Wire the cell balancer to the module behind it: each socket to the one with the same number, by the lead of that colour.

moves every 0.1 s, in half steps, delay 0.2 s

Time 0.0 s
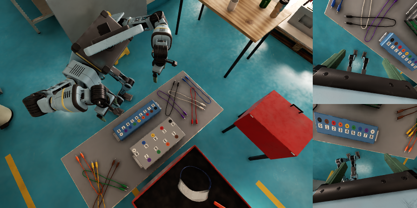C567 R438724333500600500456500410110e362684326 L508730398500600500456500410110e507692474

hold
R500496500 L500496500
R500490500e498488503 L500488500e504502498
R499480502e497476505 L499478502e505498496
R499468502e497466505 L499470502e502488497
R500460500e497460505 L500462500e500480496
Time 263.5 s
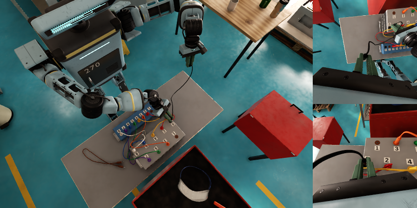C567 R527745327558570459442500418012e429677323 L548690388509597476406500466011e538657476

hold
hold
hold
R499508504498500499500 L495486493494500498500
R499514507497500495500 L490470484487496494500
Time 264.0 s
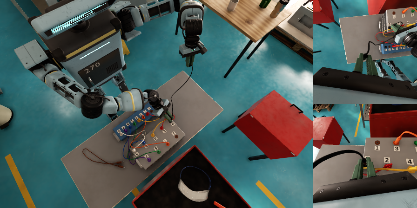C567 R527745327558570459442500418012e429677323 L548690388509597476406500466011e538657476

R498516506 L483452476479494491500
R499516502 L477436471472492490500
R500520500 L474424466469492487500
R500524500 L474424466467490486500e495482503
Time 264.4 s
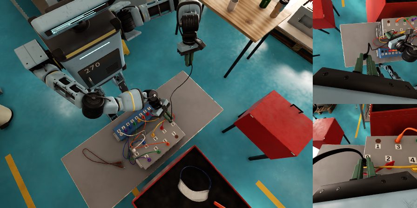C567 R527748328560568458442500418012e430679323 L546682384515593465407501463011e537657476

R500528500 L474422463466490485500e493476502
R500530500 L474420463466490485500
R500528500 L477424465469492485500
L481434469473492486500
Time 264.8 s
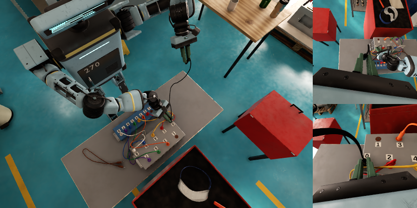C567 R527751328560568457442500418012e430681324 L540667377526581447410501457011e536653477

R500514500 L486448476479494488500
R500510500 L491462482485496493500
R500508500 L496478492493498496500
hold
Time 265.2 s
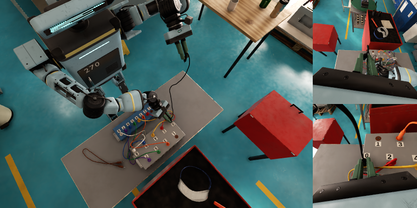C567 R527752328561567457442500418012e430682324 L535653371537566434413501452011e536649475

L502498501498500499500
L503500500
hold
hold
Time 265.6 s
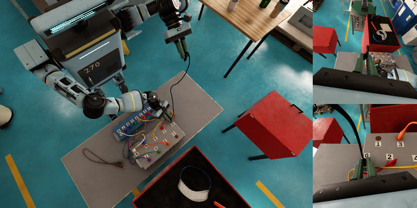C567 R527752328560568458442500418011e430682324 L535650370539563432413500451011e536648474

hold
hold
L503502500
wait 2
L501500498
hold
R499506502
R499502502
R499500502500500503510
R499500502500500503508
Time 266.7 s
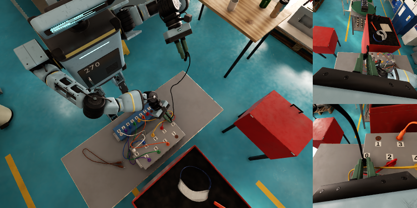C567 R527752328560568458442500418011e430682324 L535650370539563432413501451011e536648474

R500498500
hold
R497492503 L493504496500496500500
R488476508 L480506489500492500500
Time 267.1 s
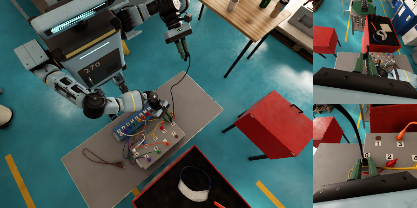C567 R527752328559568458442500418019e430682324 L535650370539563432413501451011e536648474

R473458514e489460478 L466506485500486500500
R458448517502498501500 L456508482500482500500e495460462
R438460516505494507500 L453510479500480500500e492456450
R416482511508488512500 L453510479500480500500e493460445
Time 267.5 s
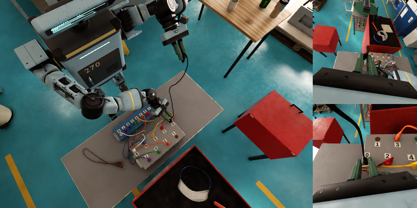C567 R524746330560568458442500418019e428677321 L531651368543562435416500446011e536645471

R403498508509482515500 L451514478502480501500
R396506507509480515500 L449520476502480501500
R394506506509482515500e433472450 L449532476500480500500
R396506507509482518500e433470458 L453558479500482500500
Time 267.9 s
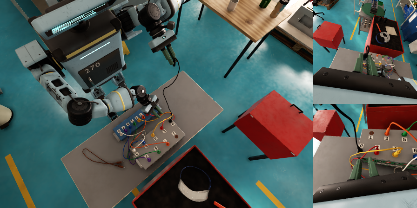C567 R507741333558574466450500414019e419669310 L521654364552563442425500434011e534636459

R397506508508480519500e434472461 L463584482500488500500
R394508509508480519500e431476464 L475608487
R400506505507482516500e435478469 L485622490500498500500
R412502506504484514500e442478476 L488622493
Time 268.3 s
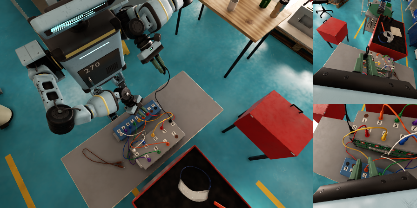C567 R485741334553582478463500407019e404663300 L511665359559562449434501425011e531631444

R429506504503488513500e456484484 L488628493
R452502502502492510500 L488624493
R472500503503494505500 L489624494
R486504501 L489626494
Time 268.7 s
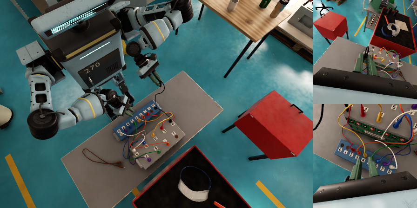C567 R467742336547587487473500404019e391658295 L508689358560562450435501424011e534641432

L490622497
R500502500499500502500 L490618500
L491612505
R500500500 L492612509
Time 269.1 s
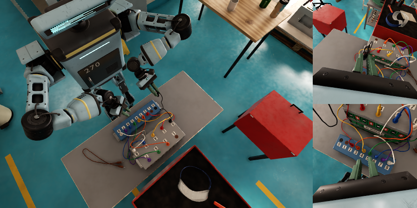C567 R462742336545589490477501403019e388658294 L505720356560562450435501424011e535657420

L494604508e490566474
L495594506e488560477
L496584505e490554484
L497574503
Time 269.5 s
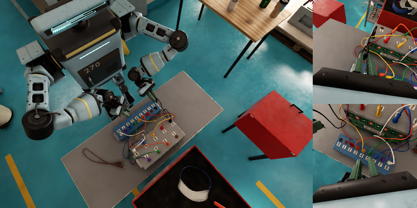C567 R462742336544589489477500403019e389657294 L503744357560562449435500424011e533673413

L499562502
L502552501e489526488
L500536500e490510484
L500516500e493502489
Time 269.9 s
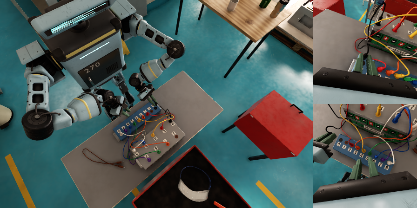C567 R462742336544589489477500403019e389657294 L503759358560562449435501424011e531684410

L500504500
hold
hold
hold
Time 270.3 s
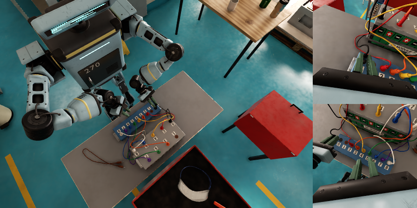C567 R462742336544589489477500403019e389657294 L503765358559563449435500424011e529685408

hold
hold
L499500502
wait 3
R498502493500508503500 L497502497503498505500
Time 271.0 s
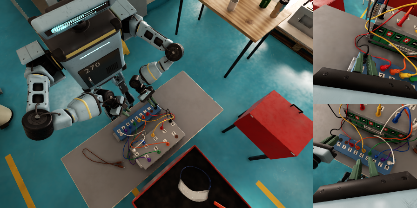C567 R462742336544589489477500403019e389658294 L503765358559563449435500424011e529685408

R494506485502516507503 L494506498507498511500
R492510478504526508500 L497512500
R491514470505534512504 L500518500
R486516463509542515500e507500504 L500522500
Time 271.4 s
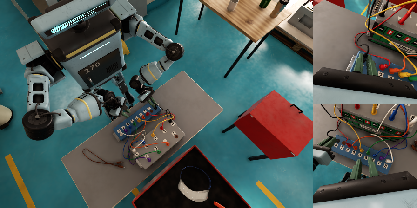C567 R461743334542590487471500404019e389658294 L502766358557566452436500423011e529685408

R484516456509550518506 L500524500
R484518456510552516500 L499528502502502501500
R486520457513552516505 L499530502
R486520457514552514500 L499528502
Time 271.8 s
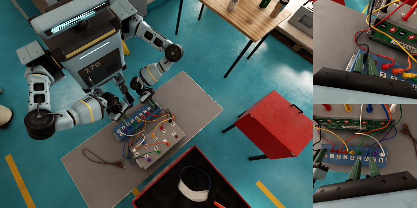C567 R458746325524595481439500421026e390658294 L502769358558566452436500423011e529687408

R486520457517552514500
R487516456518552510500e486514491 L497514503
R489516460518552507504e485514493 L499510502
R491516461518552507500e482520493 L497508500
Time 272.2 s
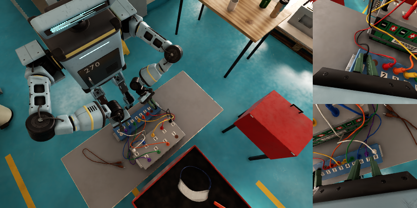C567 R454751316507599488413500450028e389663293 L502771358558565451436500424011e528689407

R489514460519552505500e478522492
R489516460522552502500e474524491
R491518461521552499504
R492516462520552498500
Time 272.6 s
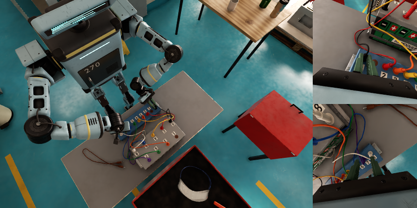C567 R452755308500600501401500488032e385667291 L502771358558566451435500424011e528688407

R495516462521552497500
R496516461519552495500
R496518461519552492504
R496518461519552490500e463520495
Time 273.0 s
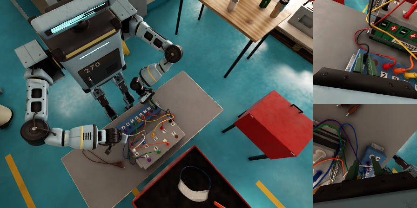C567 R450758299505598517404500528036e378673290 L502771358558566452435500424011e528688408

R497516459517552488500
R497516459516552487500
R499516457516550484504
R497516456514550483500
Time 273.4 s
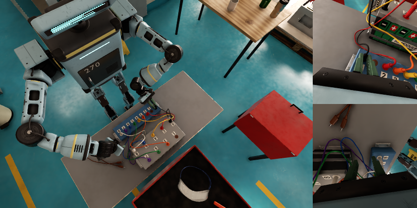C567 R450762290520595525422500563040e370678289 L502771358558566452435500424011e528688408

R498516455512552482500
R500516453510552482500e462514502
R498516452508552481504e463512504
R498514452507552479500e463514504
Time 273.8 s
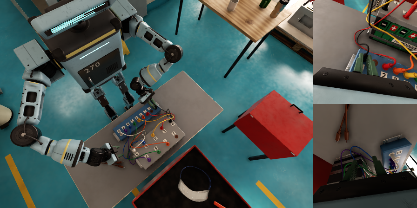C567 R449765281542588523453500588044e361684289 L502771358558566452435500424011e528688408

R498514452505552478500e468512505
R497516451502552478500
R497512451501548480504
R496512461500538484500
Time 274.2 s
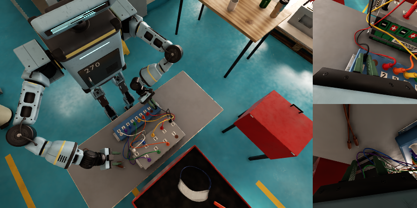C567 R448769270560579506490500600048e353686289 L502771358558566452435500424011e528688407

R499512473499528489500e518474494
R499510479496522492500e539452491
R497518482497514495500e538468492
R498530490500508497500
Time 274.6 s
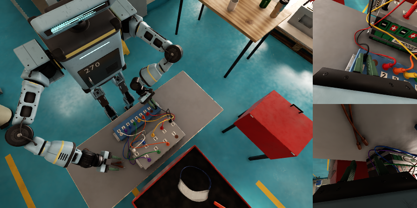C567 R448771262568572488517500599052e353685289 L502771358558566452436500424011e528688408

R497528495
R501508496
R501504498e492514504
Re490514502
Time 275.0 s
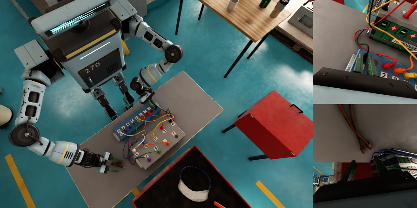C567 R447776261569571484522500597052e359681288 L502771358558566452436500424011e529689407

hold
hold
hold
R506516499501498498468e481542508 L496504502
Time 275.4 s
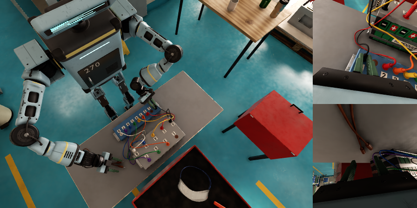C567 R447776261569571484522500598052e358683289 L502771358558566452436500424011e528688408

R508532496e477570515 L496500502
R499538494e486562514 L496498502
R503528497498500499500e495542512
R500530503
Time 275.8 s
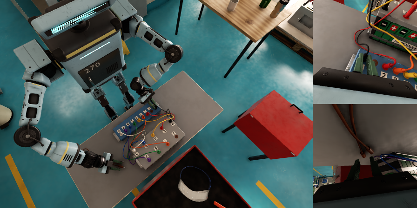C567 R448780260569571485521499598023e356691290 L503771358557566452435500424011e529688408

R502522501500500500480 L496498502502500501510
R499514502500500500500 L496498502502500501508
hold
hold
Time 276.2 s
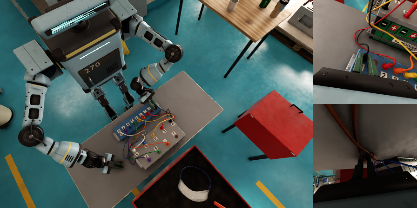C567 R448785260569570485521500598012e355698292 L502771358557567452435500424020e529688408

R497508500 L500500500
R497490500 L496488505
R497466500 L489474507
R501430498 L485466506
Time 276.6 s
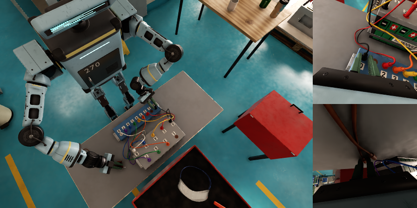C567 R448785260570570485521500598012e355698292 L502770358556567452435500424019e529688408

R497412500e498404483 L481466505500502500500
R496398502500498503500e489402488 L476464501500506500500
R496390502501494506500e473420496 L471460494500508500505
R494402511501484511500e459458503 L465466479500510500500
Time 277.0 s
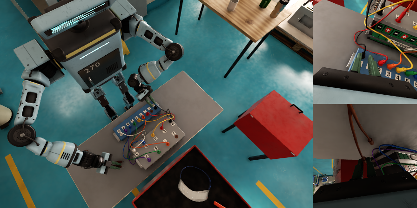C567 R448769260569570485521500598012e355684289 L498763359556567451434500425019e529684407

R490412518502470517500e462480505 L461470465500514500503
R487422523502458523500e481482505 L459474456502518501500
R485432524501452527500 L457474452502520501504
R485436524500450528500 L455474450502520501500
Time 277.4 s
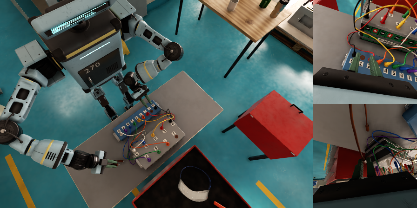C567 R446748262564577496505501600012e348672289 L490755354551567447428500431027e527680403

R482440524497450529500 L454476449500520503503
R482436519493450528500 L454476449502520501500
R480436518488450527500 L454474449500520500504
R480438518486452527500e532452503 L455474450500520500500
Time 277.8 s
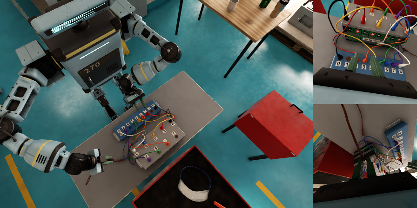C567 R442734267544588515468500595011e350666289 L481750343542568440418500443034e523675397

R482436516484452526500e533450504 L455474450502520501503
R483434514482450524500e531454507 L454476452502520501500
R481434513481450523500e524456509 L455474450500520500503
R483434512479452519500e518456510 L454474449499520502500
